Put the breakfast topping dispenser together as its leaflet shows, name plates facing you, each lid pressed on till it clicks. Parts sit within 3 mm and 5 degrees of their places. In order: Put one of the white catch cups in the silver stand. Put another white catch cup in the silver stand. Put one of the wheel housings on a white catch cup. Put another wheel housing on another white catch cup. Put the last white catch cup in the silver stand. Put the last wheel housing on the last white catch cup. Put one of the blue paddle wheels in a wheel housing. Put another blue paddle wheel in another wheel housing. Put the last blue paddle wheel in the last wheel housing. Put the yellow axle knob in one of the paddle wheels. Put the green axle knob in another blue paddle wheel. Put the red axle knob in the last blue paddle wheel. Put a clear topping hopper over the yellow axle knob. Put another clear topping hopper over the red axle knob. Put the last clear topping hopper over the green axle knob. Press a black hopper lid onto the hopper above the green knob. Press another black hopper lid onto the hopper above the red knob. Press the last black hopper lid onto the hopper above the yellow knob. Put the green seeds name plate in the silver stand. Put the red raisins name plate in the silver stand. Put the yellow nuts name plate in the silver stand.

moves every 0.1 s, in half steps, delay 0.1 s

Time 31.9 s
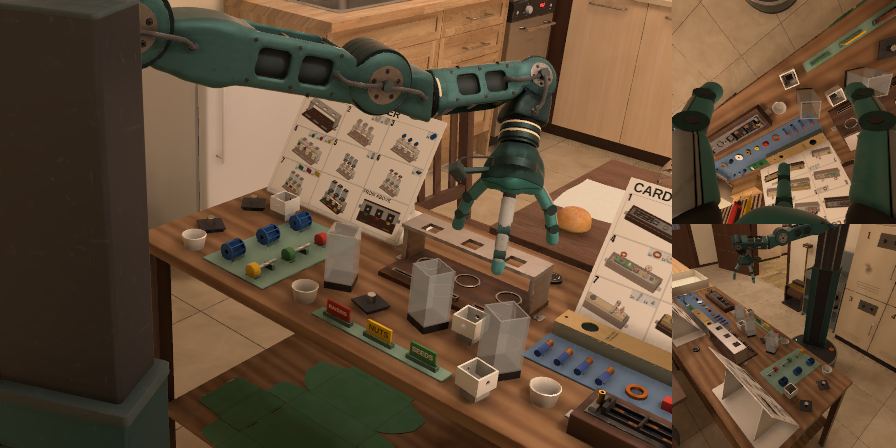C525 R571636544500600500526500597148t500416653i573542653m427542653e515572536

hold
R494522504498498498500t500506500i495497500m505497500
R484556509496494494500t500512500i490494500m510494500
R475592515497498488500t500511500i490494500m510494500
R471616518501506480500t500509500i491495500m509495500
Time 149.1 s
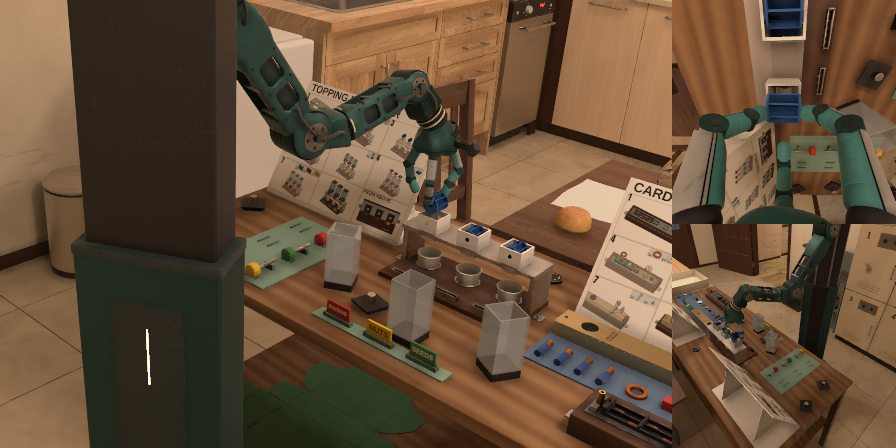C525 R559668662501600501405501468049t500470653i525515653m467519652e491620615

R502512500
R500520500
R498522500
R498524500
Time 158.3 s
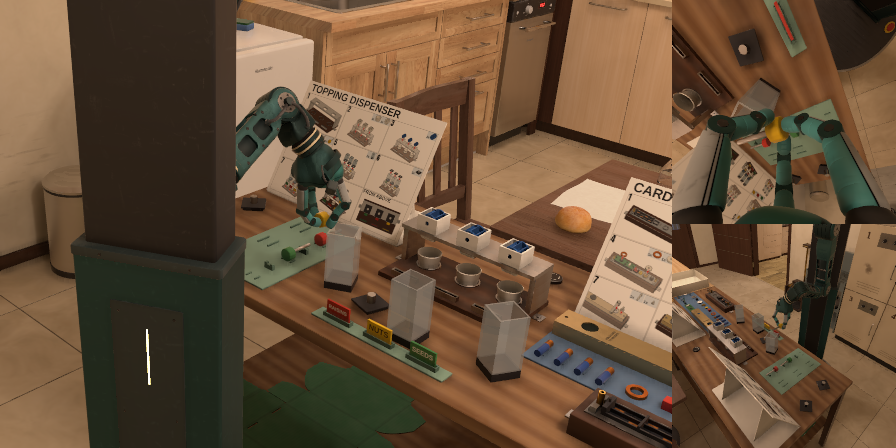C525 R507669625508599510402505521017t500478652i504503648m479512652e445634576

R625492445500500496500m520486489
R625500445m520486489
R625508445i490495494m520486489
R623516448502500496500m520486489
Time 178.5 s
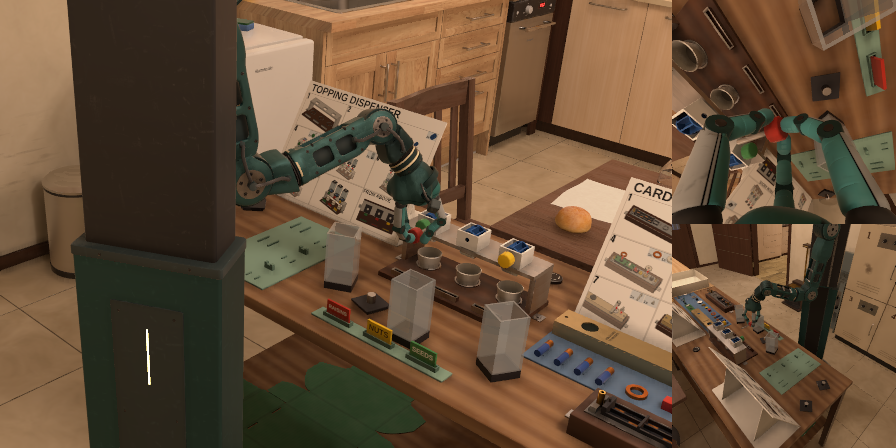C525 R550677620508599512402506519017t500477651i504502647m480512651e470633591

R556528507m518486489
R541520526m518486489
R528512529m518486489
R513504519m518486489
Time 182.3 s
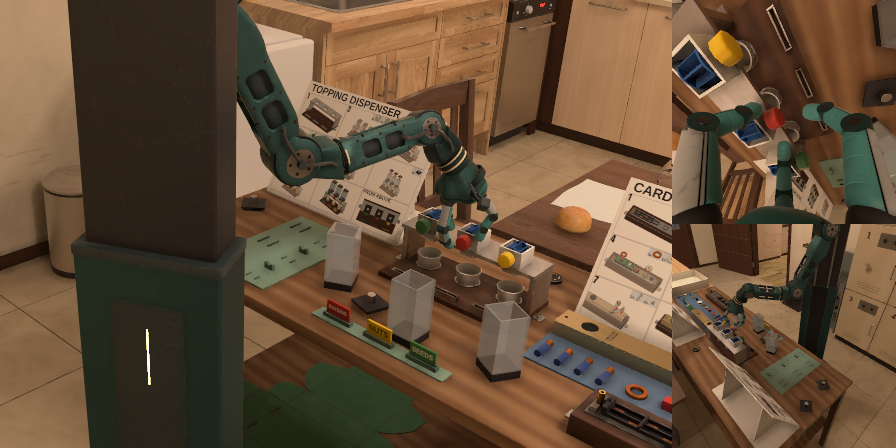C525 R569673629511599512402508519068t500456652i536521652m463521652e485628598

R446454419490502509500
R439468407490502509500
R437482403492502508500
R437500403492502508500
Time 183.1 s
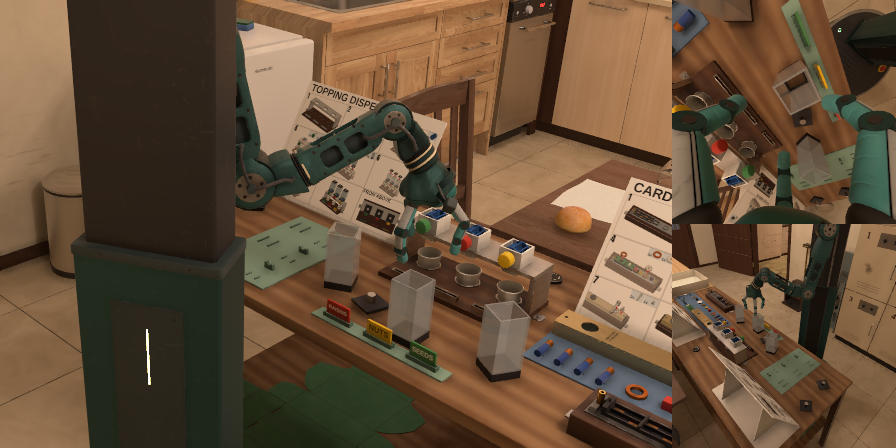C525 R546668595501600502402501521097t500443652i550529652m451528652e466634587

R493540486
R500526498
hold
hold
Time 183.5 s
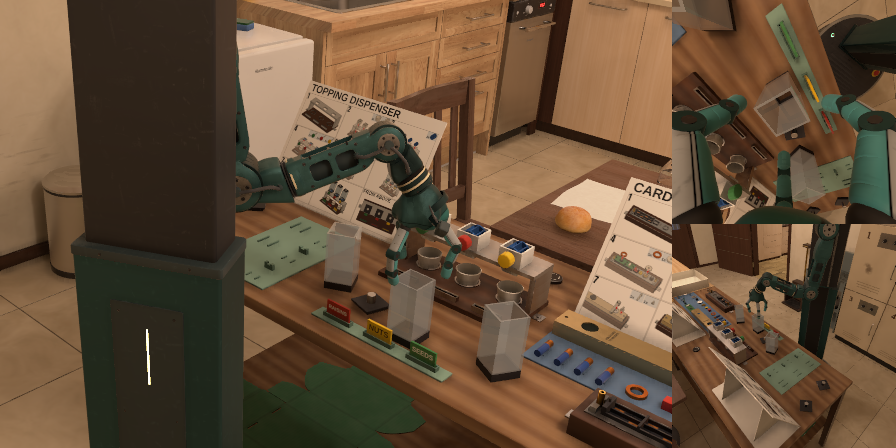C525 R545675592500600500402500521097t500443652i550529652m451528652e464634586

hold
R500522500498500500500t500506500i495497500m505497500
R502542500t500512500i490494500m510494500
R502546500t500512500i489494500m511494500
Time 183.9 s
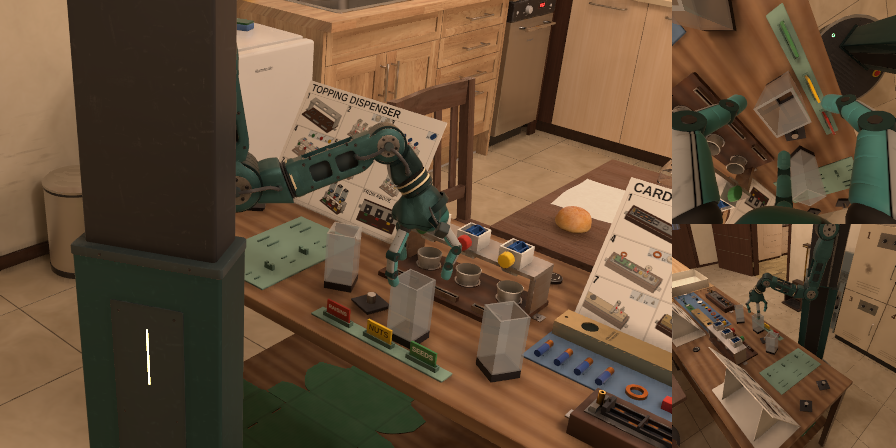C525 R544678592500600500402500521092t500446652i548528652m453527652e464634586

R502534500t500512500i490494500m510494500
R500520500t500511500i490494500m510494500
Rt500511500i490494500m510494500
R498502500t500501500i498499500m502499500
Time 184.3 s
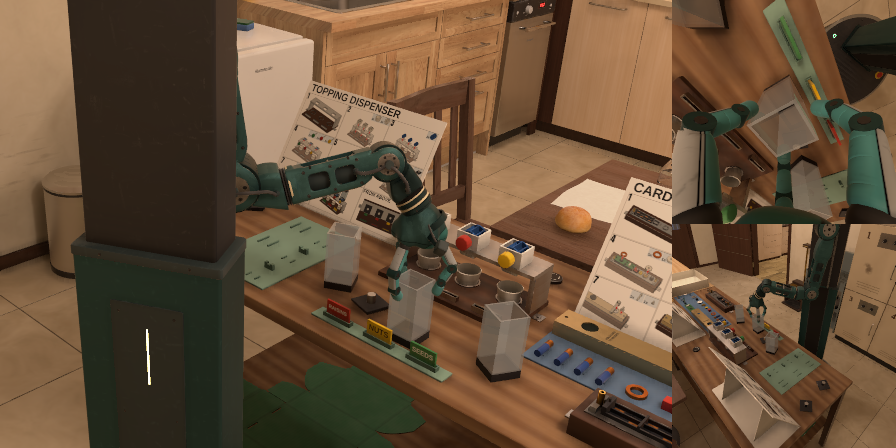C525 R545684592500600500402500521065t500460652i535520652m464521653e463634586

Rt500505498i494497498m509495497
Rt500511497i490494496m515491495
Rt500513496i487493495m517490494
Rm516491495
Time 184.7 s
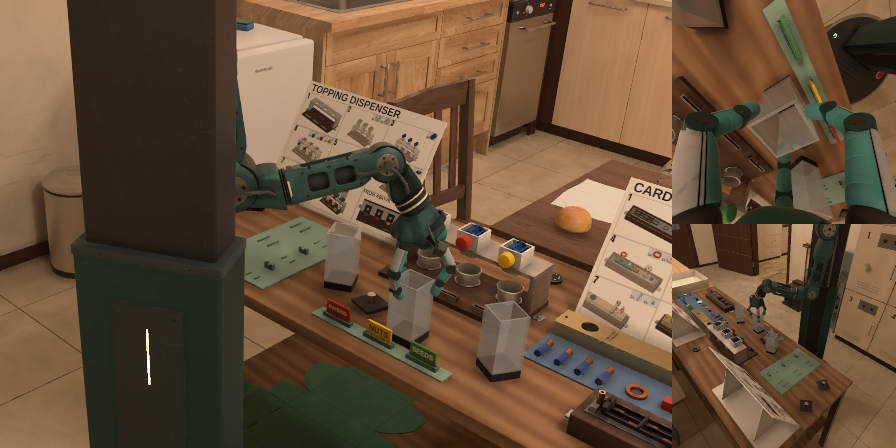C525 R545684592500600500402500521060t500460652i531518651m465520652e463634586

Ri490494497
R500494500
R504472502
R512442505
R531416518
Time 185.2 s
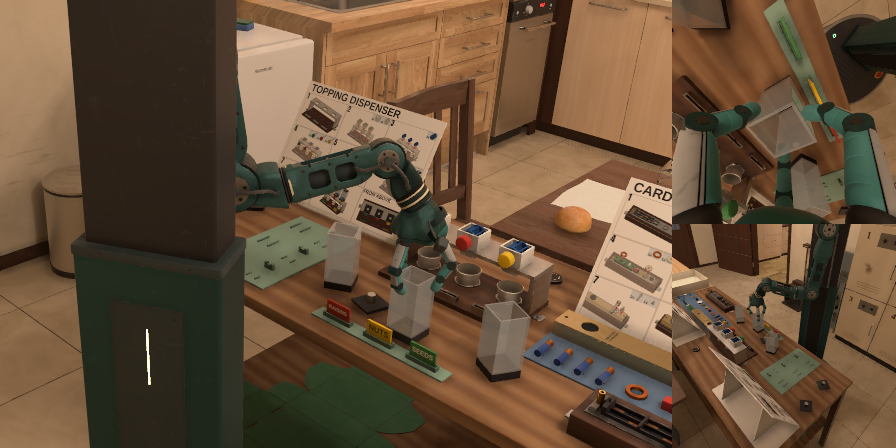C525 R546679592500600500402500521058t500460652i527516650m465520652e464634586

R550404531t500513497i496497499m516490495
R566404541
R574410546i500499500m516489495
R581416552m515489495
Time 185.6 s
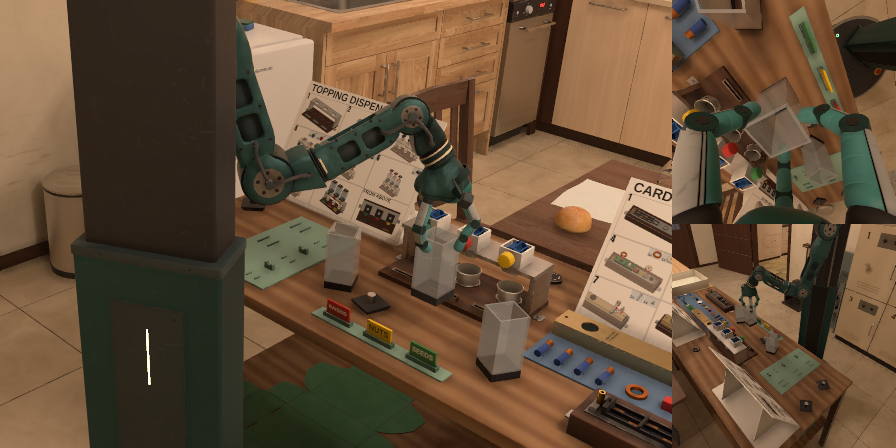C525 R558659600500600500402500521055t500460652i524514650m465520652e482630591

R583424554m515488495
R587430558i500499500m515488495
R589436559i500499500m515487495
R593446561i500499500m514487495
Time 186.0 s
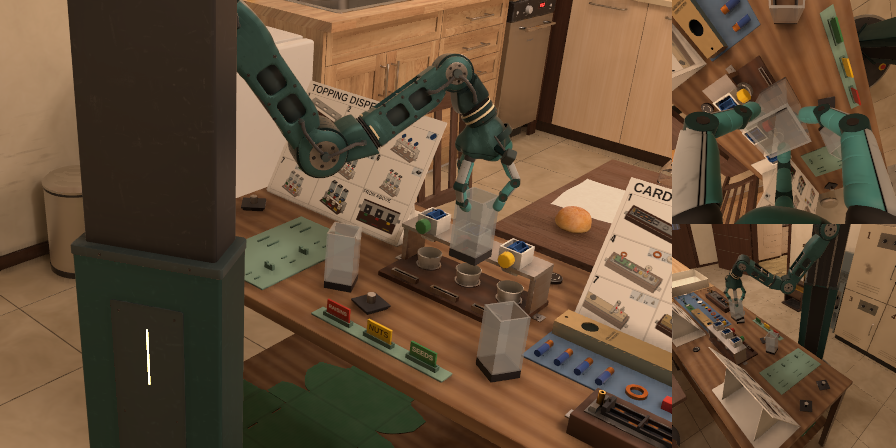C525 R576645611499600499402499521056t500460652i525514650m465520652e503618599

R595456563i500499500m514486495
R589476559i495497498m514487495
R577498550m514487495
R552524535500502498500i497498499m514487495
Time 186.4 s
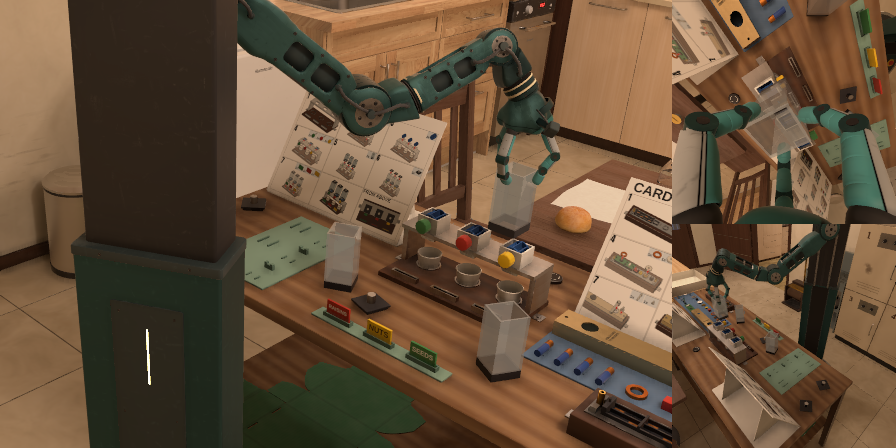C525 R595640623499600499402499521055t500460652i524514650m465520652e518601607

R529542521i498499499m514487495
R512548507m514487495
R504538502m514487495
R500524498m514487495
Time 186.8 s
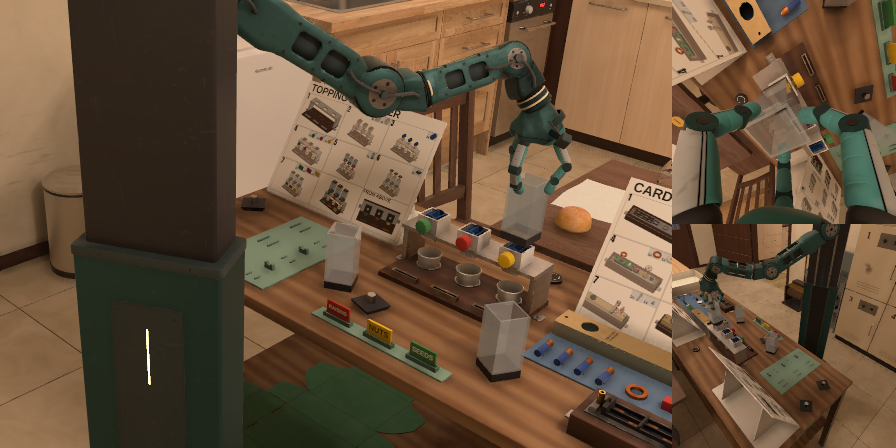C525 R599648626499600499402499522055t500460652i524514649m465520652e520597609

Rm514487495
Rm514486495
R498500500500500498500m514486495
Rm514486495
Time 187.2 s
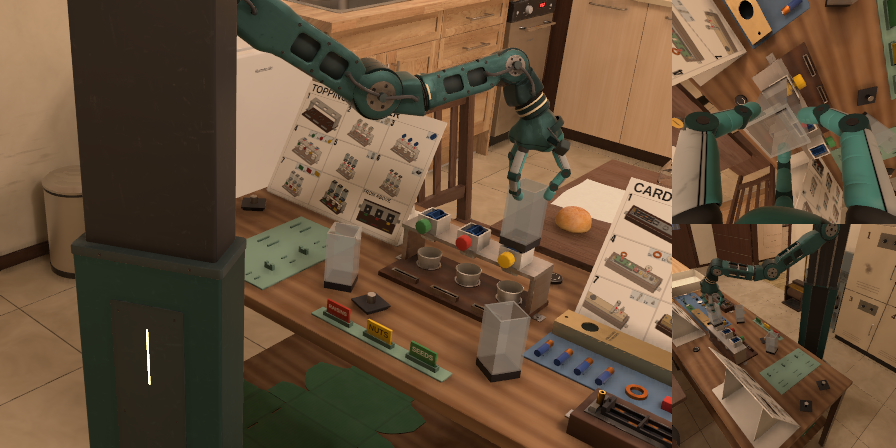C525 R599649626500600499402500522055t500460652i524514649m465520652e520598608

Rm514486495
Ri499499500m514486495
R498500496502500500500m513486495
R494498494502498500500m513486495
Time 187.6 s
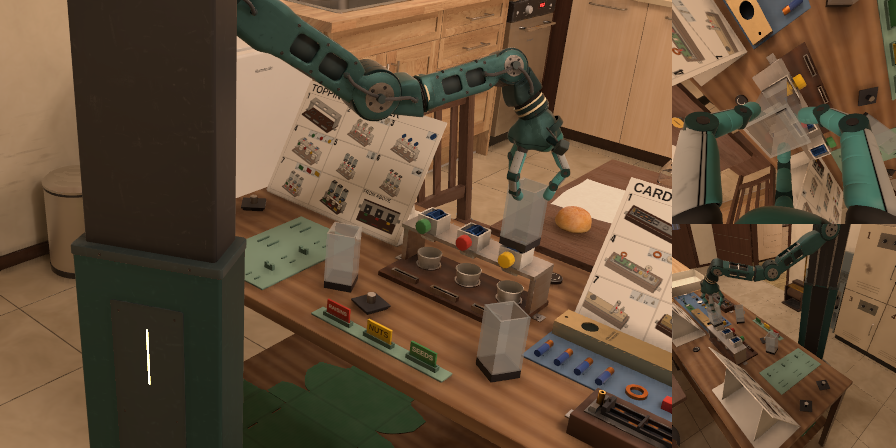C525 R599649626500600499402501522055t500460652i524514650m465520652e519599608

R492500492502498498500m513486495
R494500492502498498500m513486495
R498502494i498498499m513486495
R500506498502500500500i498498499m513486495
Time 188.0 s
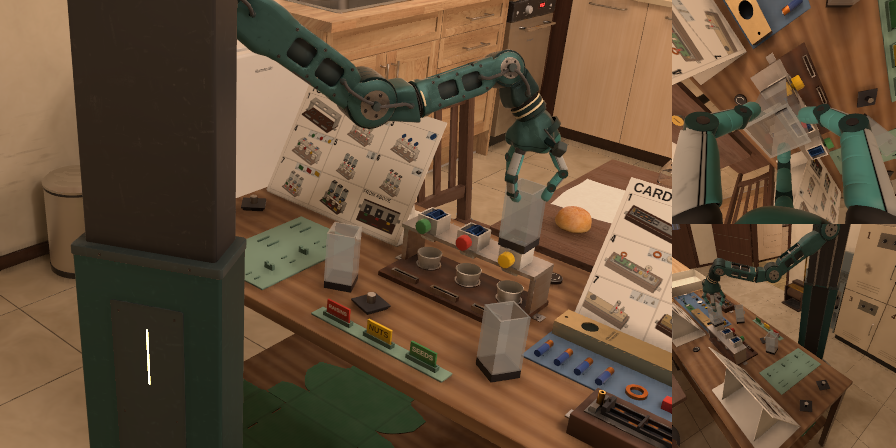C525 R598649625501600501402501520055t500460652i524514650m465520652e518602607

R500510500i498498499m513486495
R500508500i499498499m513486495
R500508500m513486495
R498508500m513486495
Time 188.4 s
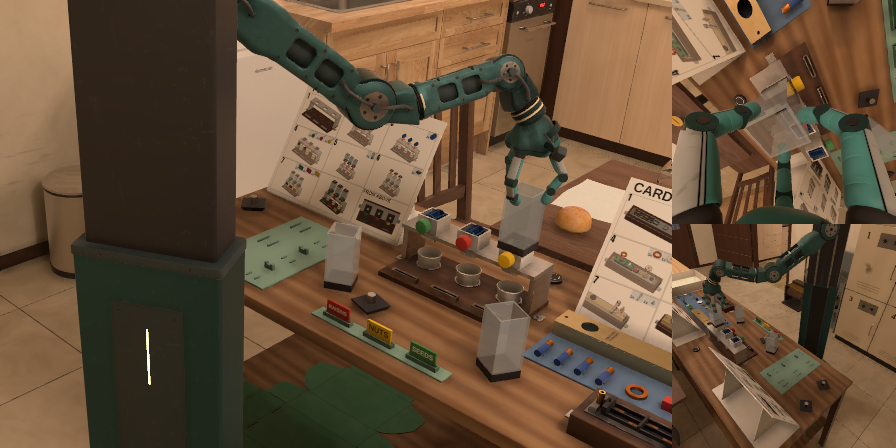C525 R598651625501600501402501521055t500460652i524514649m465520652e518602606

Rm513486495
R500500500m513486495
Ri499499500m513486495
Ri499499500m513486495
R500500500t500510498i499499500m511490497
R500502500t500503499i500499500m503496499
Rt500499500m499500500
R500500500t500499500i501501500m499501500
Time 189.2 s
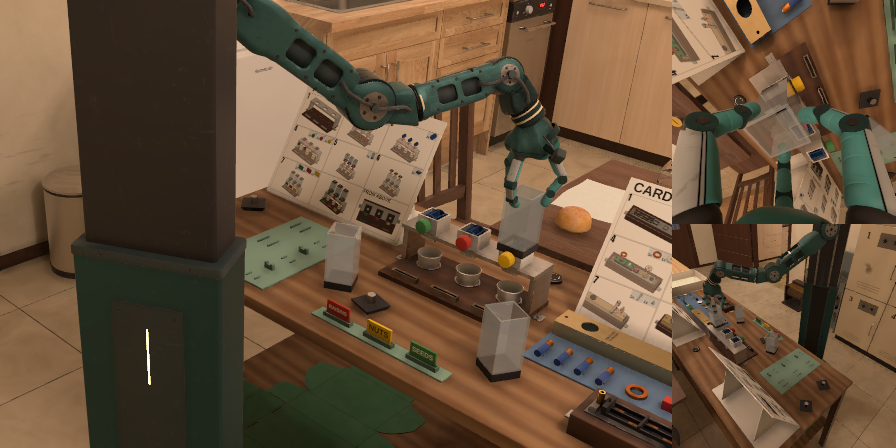C525 R598652625501600501402501521057t500459652i524514649m464521652e517602606

R500494500t500498500i502501500m499501500
R500474500t500498500i503502500m498501500
R500450498t500494500i508504501m495503500
R497438484500506500500t500489500i517510502m490506500
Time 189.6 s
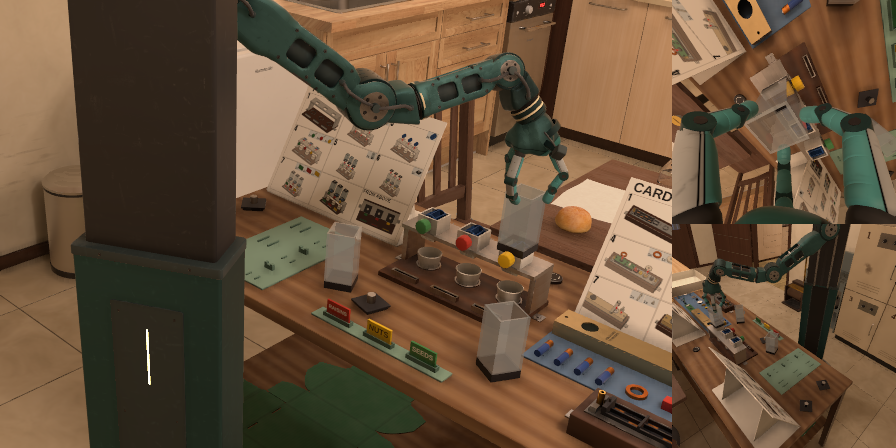C525 R598647624502600501402501521063t500456652i527516650m462522652e518602607

R492444462500514502500t500485500i521512502m487507500
R484464429500522502500t500490500i517510502m491505500
R477484399500526502500
R472512381498526502500
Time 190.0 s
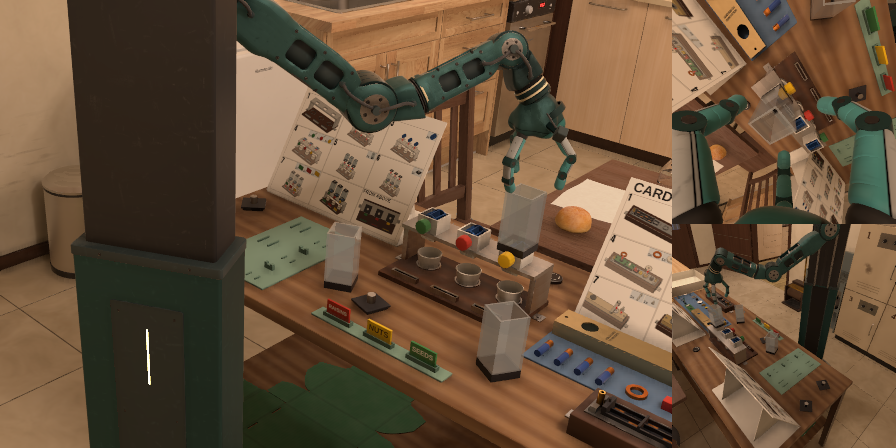C525 R595639611501600502406501534096t500443652i548527652m451529652e517604601

R472534379498526502500i502501500
R470552383498526502500
R472564389500526502500
R473576399500524502500
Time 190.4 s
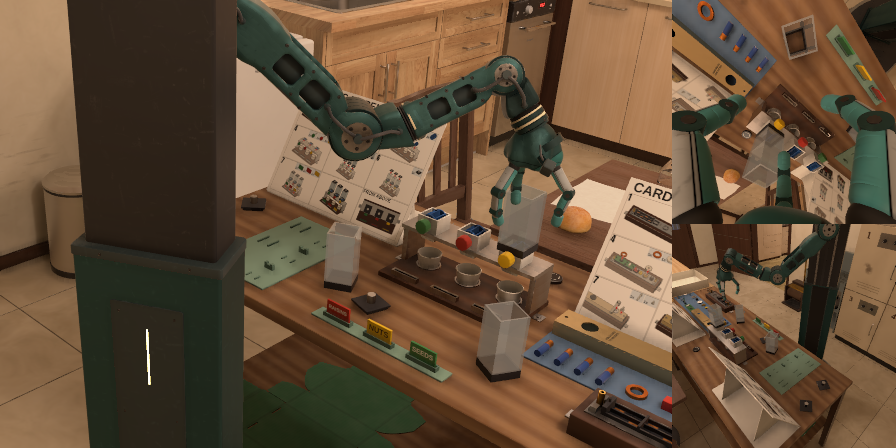C525 R588648587500600501414500551098t500443652i549528652m450529652e511613590

R475584407498524500500
R478592421498522500500
R483592439498520500500
R488578465498514500500
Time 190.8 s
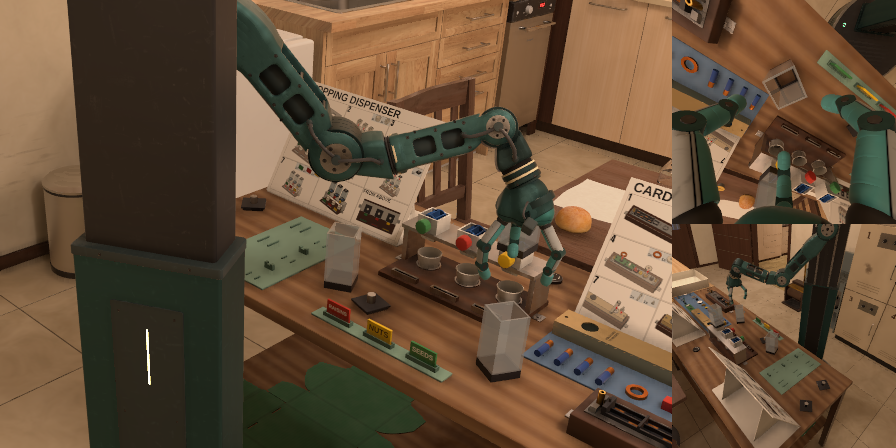C525 R584667570500600501423499564098t500443652i549528652m450529652e505618583

R495558486498508500500
R500532498
R500510500
hold
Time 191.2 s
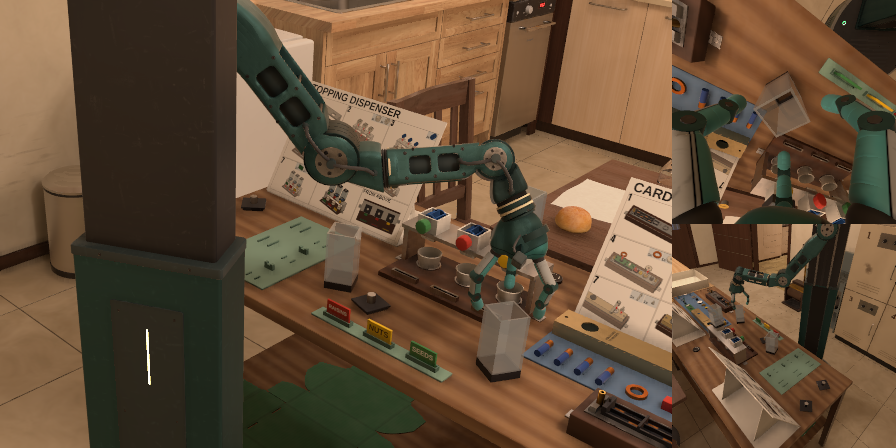C525 R583675568500600500426500567098t500443652i549528652m450529652e504618583

hold
R500522500t500503500i497499500m503498500
R500544500t500509500i493496500m508496500
R500548500t500512500i489494500m511494500
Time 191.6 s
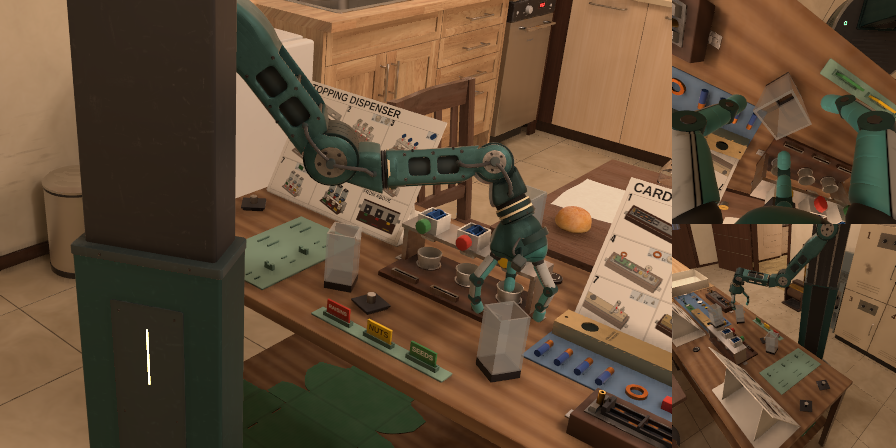C525 R583679568499600500426500567092t500446652i547527652m453527652e504618583

R502536500t500512500i490494500m511494500
R500520500500500498500t500511500i490494500m510494500
Rt500511500i490494500m510494500
Ri493496500m506496500
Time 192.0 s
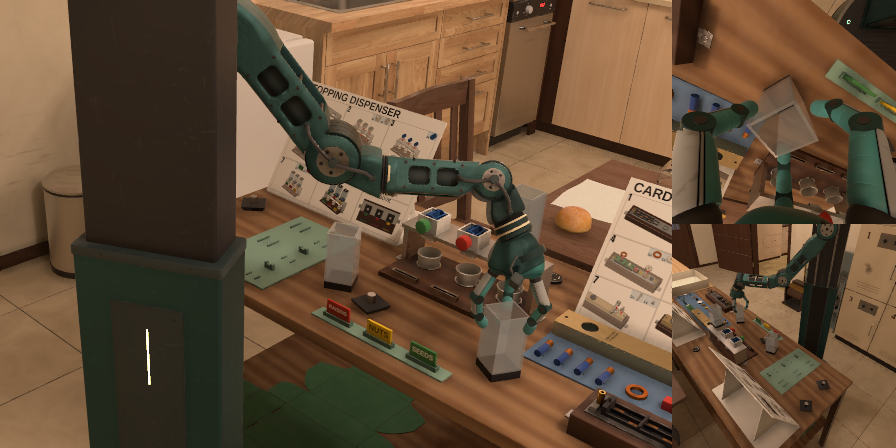C525 R583684568500600500426500567065t500459652i535520653m464521652e505618583

Rt500503499i496498499m505497499
Rt500508497i492495497m512493496
Rt500512496i487493495m517490494
Ri488493496
Ri490494496
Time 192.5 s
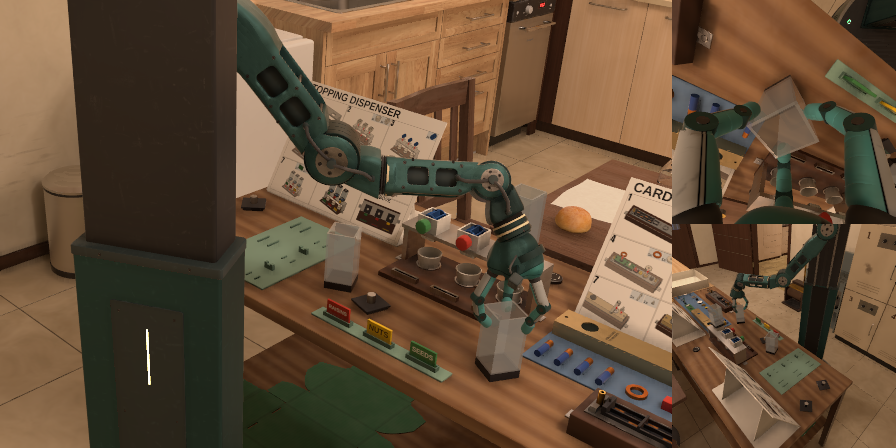C525 R583684568500600500426500567060t500460652i531518651m465520652e504618583

Ri490494497
hold
R500484502
R498458506500498502500
R489432521500494502500
R476414545502490502500
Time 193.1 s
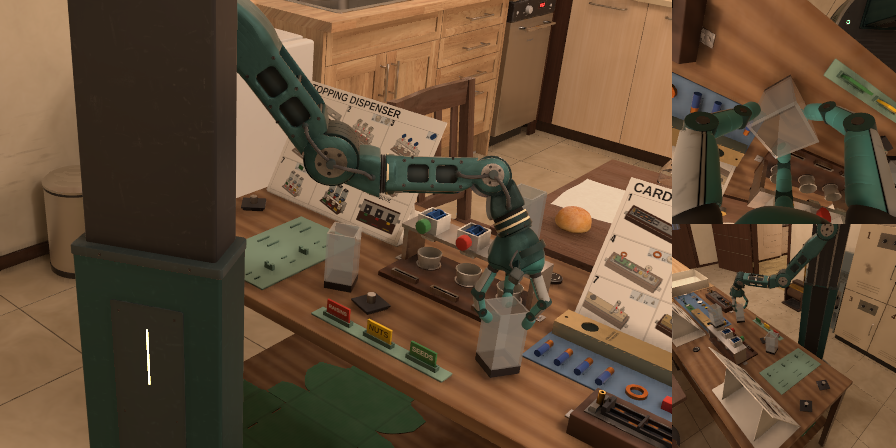C525 R583679569500600500425500566060t500460652i531518651m465520652e503619583

R468410570502488502500
R464416586502486504500
R467424596502484504500
R471430600502484504500m515490495
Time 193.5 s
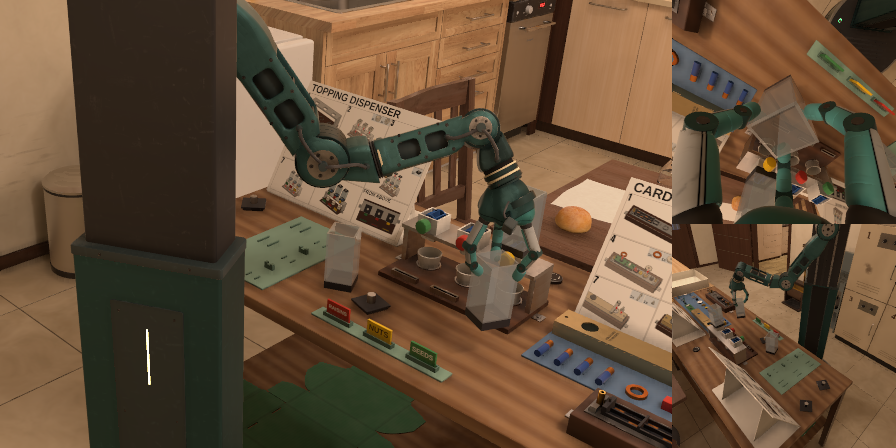C525 R576661583499600501419498559060t500460652i531518651m465520652e500621589

R477434605500484502500m515490495
R484438609500482502500m515490495
R492442613502480502500m515490495
R500446614502480500500m515490495
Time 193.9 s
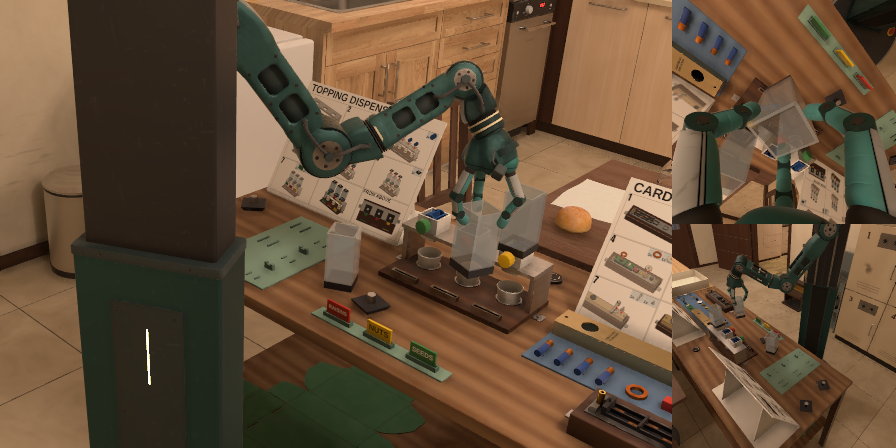C525 R572648605498600501413498548060t500460652i531518651m465520652e502619599

R508454616502478500500m515489495
R518460617500476500500m515489495
R526476611500474498500m515489495
R529494597500474498500i491495497m515489495
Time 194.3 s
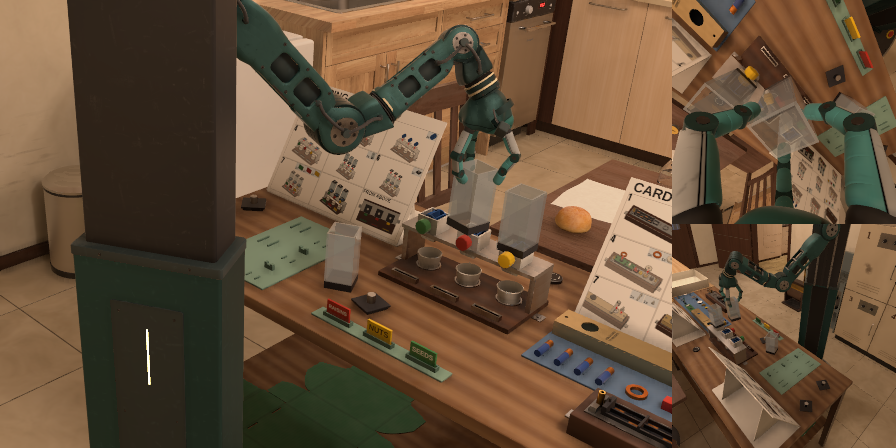C525 R575639629498600501406498534060t500460652i531518651m465520652e507610611

R526518571500478498500m515489495
R520538543500484496500m514489495
R511548519502488496500m514489495
R504546506m514489495
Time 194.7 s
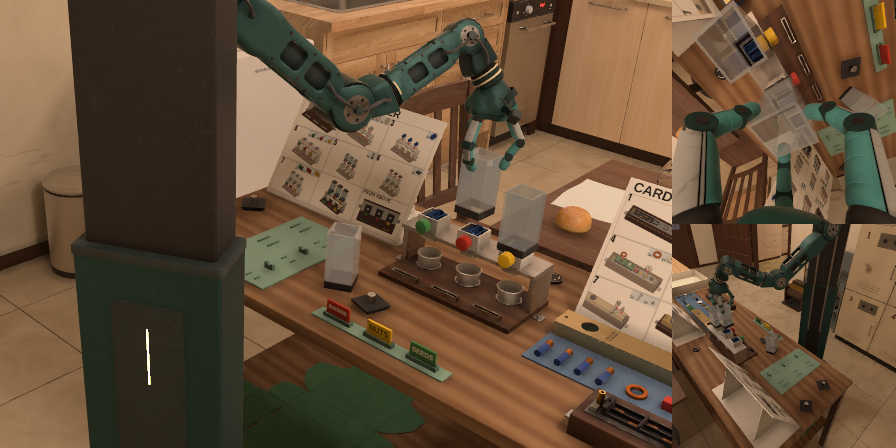C525 R580644643499600499402499519060t500460652i531518651m465520652e508607616

R502532498m514489495
R500514498m514489495
Rm514488495
Rm514488495
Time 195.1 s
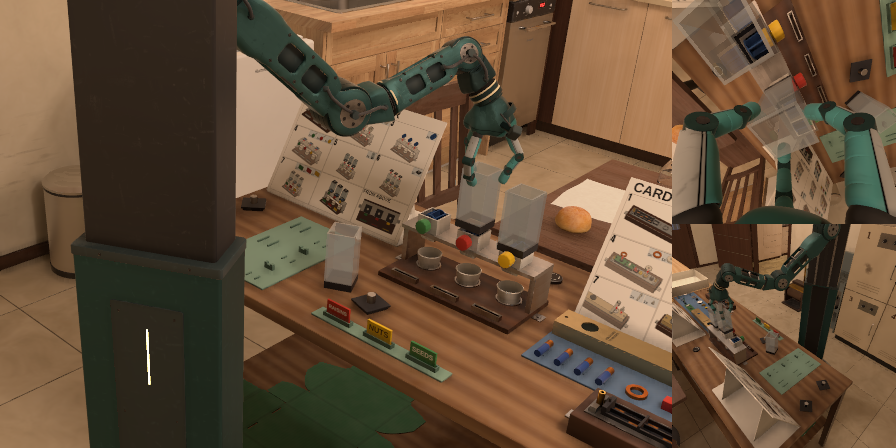C525 R580649643500600500402500518060t500460652i531518651m465520652e507609615

Rm514488495
R500500498m514488495
R500502496i491495498m514488495
R500504496500500498500m514488495
R500508498m514488495
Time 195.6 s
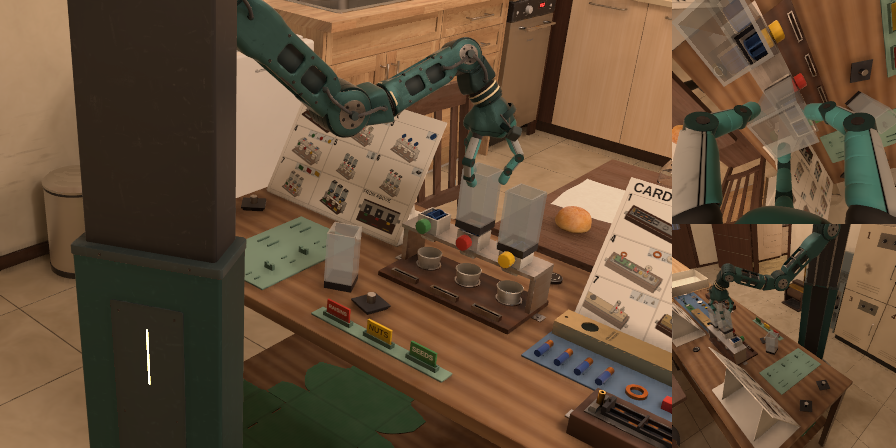C525 R580650642501600500402501518061t500460652i531518652m465520652e507609615

R500510500m514488495
R500512500m514488495
R500510500m514488495
R498510500m514488495
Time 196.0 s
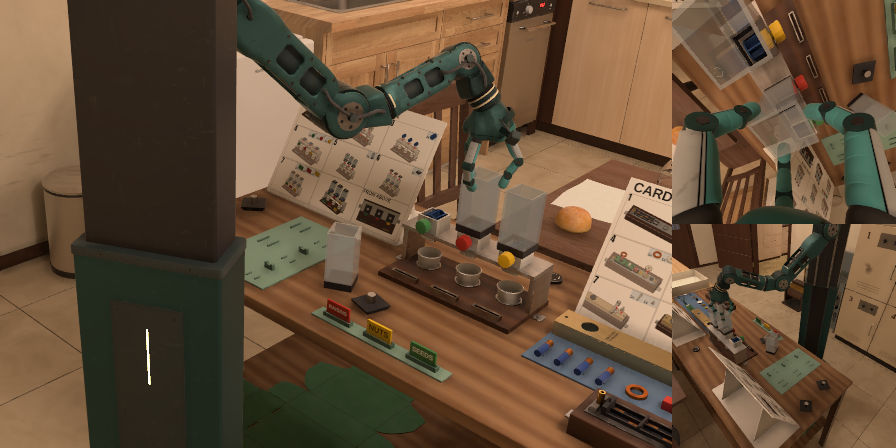C525 R580652642501600500402501518061t500460652i531518652m465520652e506610614

R500508500m514488495
Rm514487495
R500500500m514487495
Rm514487495
Rm514487495
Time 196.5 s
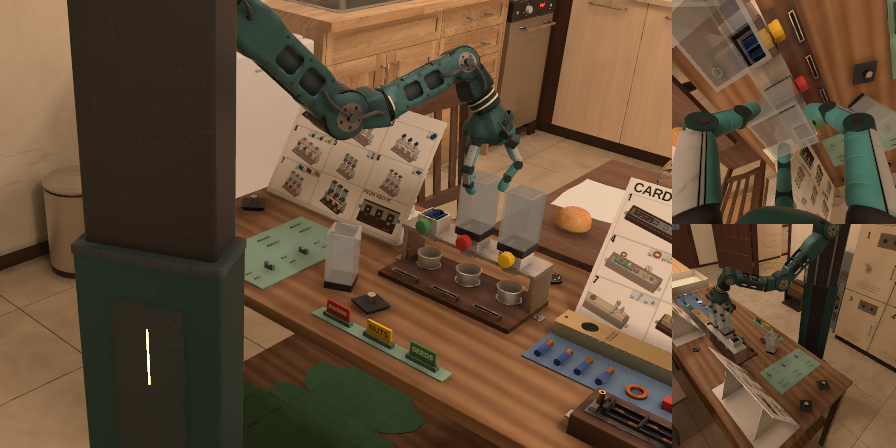C525 R580653642501600500402501518061t500460652i531518652m465520652e506610614

Rt500506499i495497499m507493498
R500502500t500500501i499500500m501500500
Rt500499500i501500500m499500500
R498500500t500499500i502501500m499501500
R500486500t500498499i502501500m499501500
R500464502t500498500i503502500m498501500
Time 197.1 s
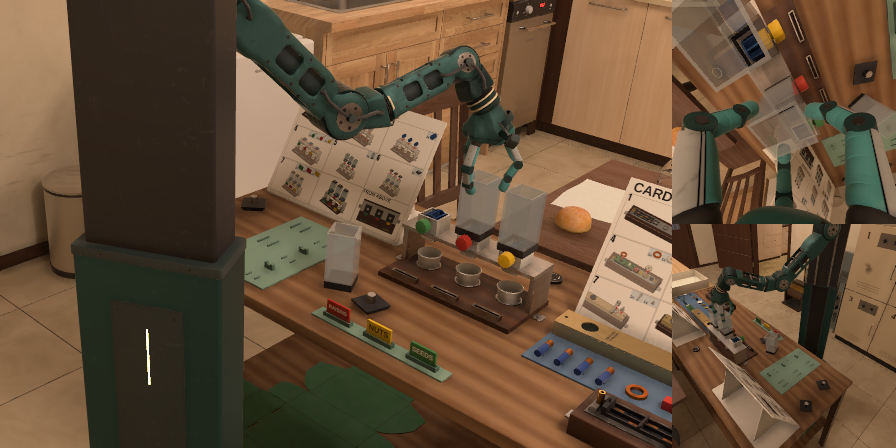C525 R580652642501600500402501518065t500457652i533519652m463521652e506610614

R494446500500496500500t500491500i510506500m492504500
R482442499500488502500t500487500i514508500m488507500
R456452496500480502500t500488500i514508500
R422466496500474502500m493504500
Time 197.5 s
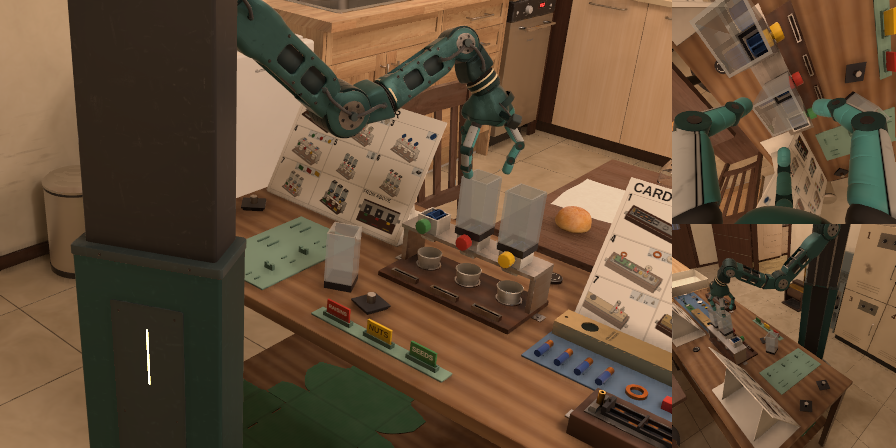C525 R576641642501600501401501510090t500446652i545526652m453527652e506610614

R394486495498474502500i505503500
R380506494498476502500
R376524496498480502500
R380536494500482502500
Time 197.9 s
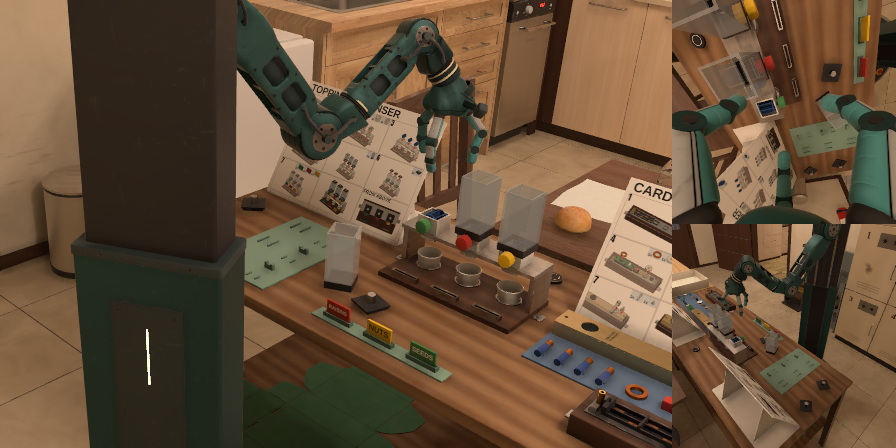C525 R553641642501600500400501493097t500443652i549528652m451528652e491622610

R384548494500484502500
R388558494500486502500
R396566495498488502500
R400574495498490502500
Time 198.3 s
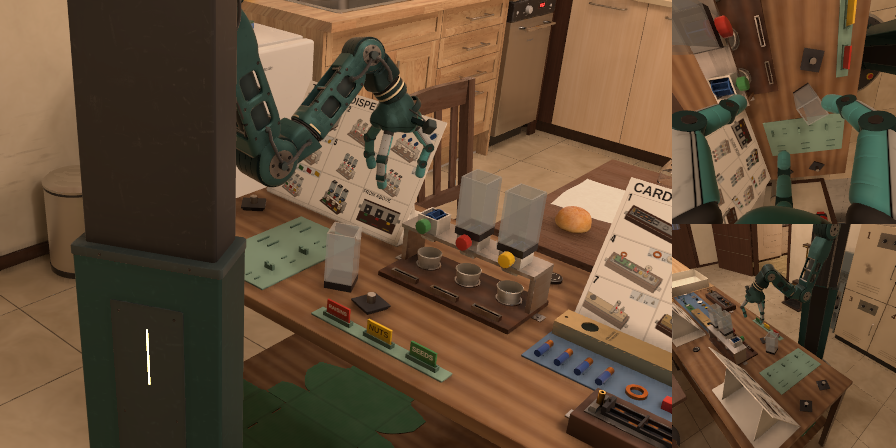C525 R530652640501600500402501483097t500443652i549529652m451528652e471632601

R412580497500490502500
R430586496500492502500
R454580496500494502500
R478566499500496500500
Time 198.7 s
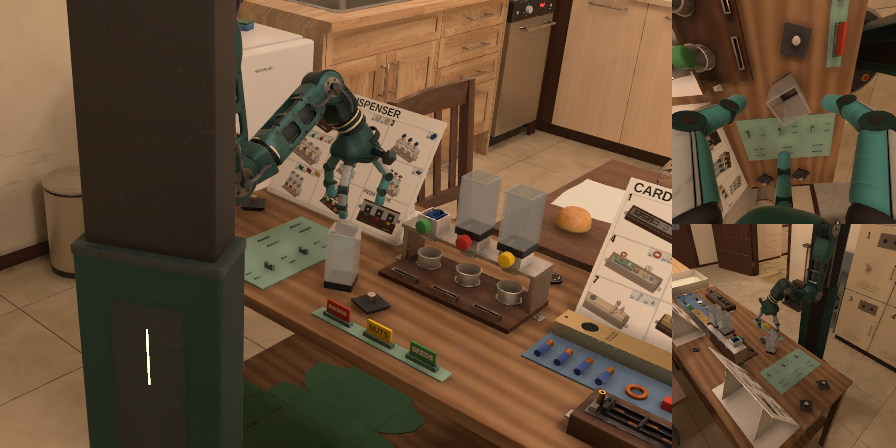C525 R515669640500600499403500477097t500443652i549529652m451528652e457635589

R496542500
hold
R500504500
hold
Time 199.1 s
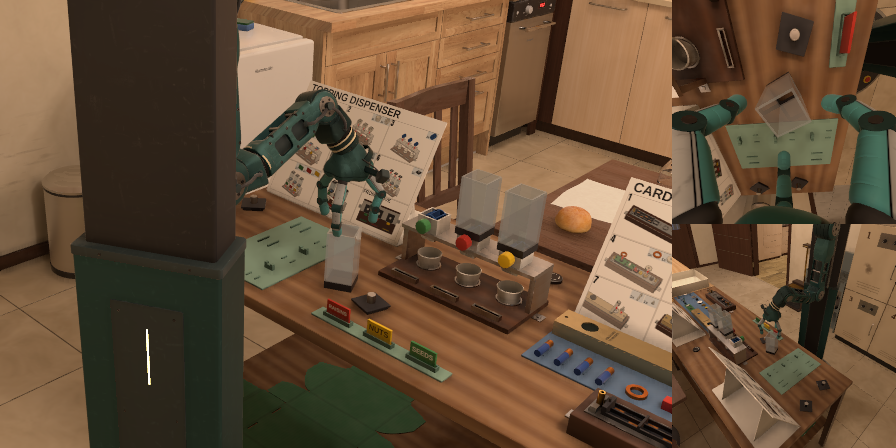C525 R514675640500600499403500476097t500443652i549529652m451528652e456635587

hold
R500522500502498500500t500506500i494497500m505497500
R500544500t500512500i490494500m510494500
R500548498t500512500i489494500m511494500
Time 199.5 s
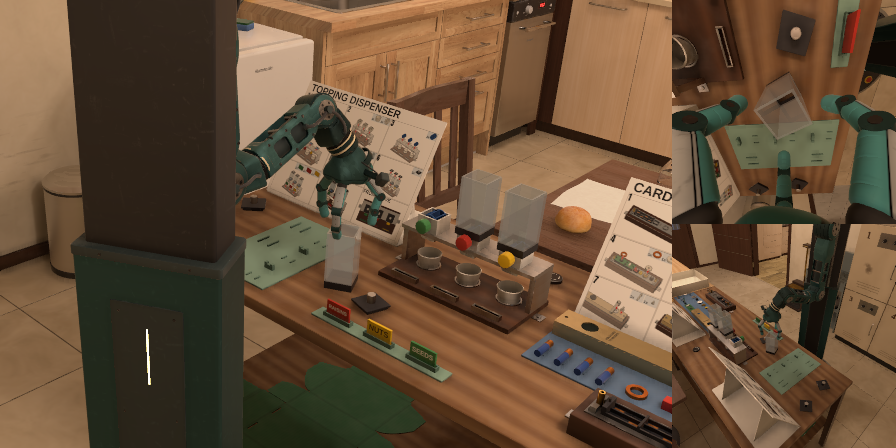C525 R514679640500600500403500475088t500448652i545526652m454526652e455635586

R500536500t500512500i489494500m511494500
R500520500t500511500i490494500m510494500
Rt500512500i490494500m510494500
Rt500501500i498499500m502499500
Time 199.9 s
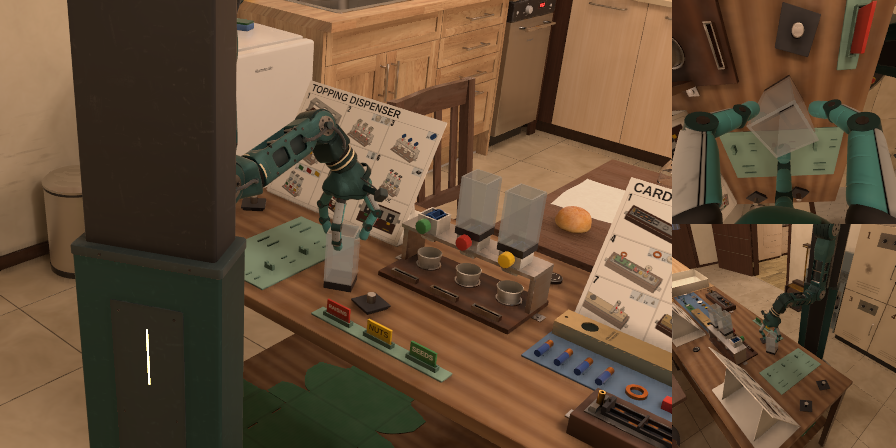C525 R514684640500600500403500475063t500460653i533519652m464521653e454635586

Rt500505498i495497498m509495497
Rt500511496i489494496m516491495
R500502500t500513496i488493495m517490494
Ri489494497m516491495
hold
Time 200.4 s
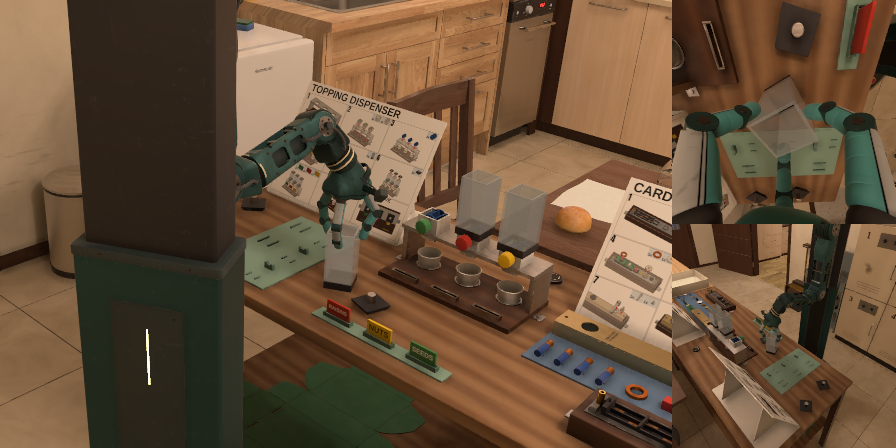C525 R514684640500600500403500475060t500460652i530517651m465520652e454635585

R500494500
R504470502500502500500
R512440505500506500500
R531412512500510502500
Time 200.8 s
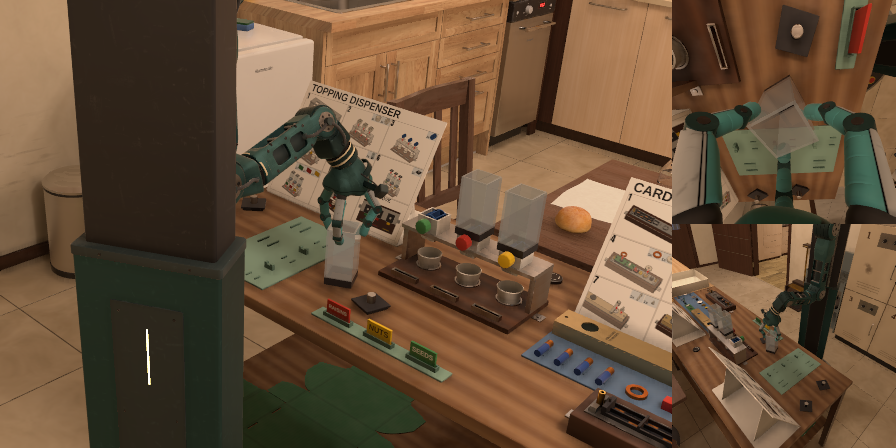C525 R515678640500600500403500477060t500460652i530518651m465520652e455635587

R549396519500514502500
R565392527500516500500
R574398530500518500500
R584406534500520500500
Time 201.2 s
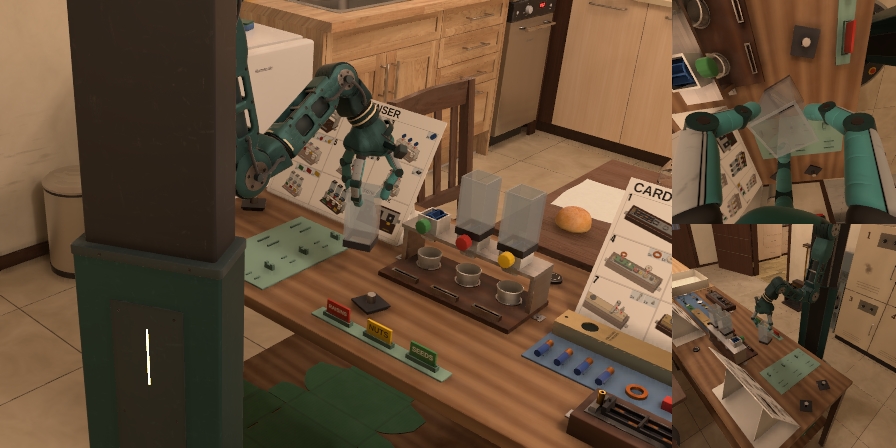C525 R527657645500600501401500488060t500460652i530518651m465520652e469632601

R590416537498520500500
R596426541498522500500
R600438543500524500500
R598462543500526498500
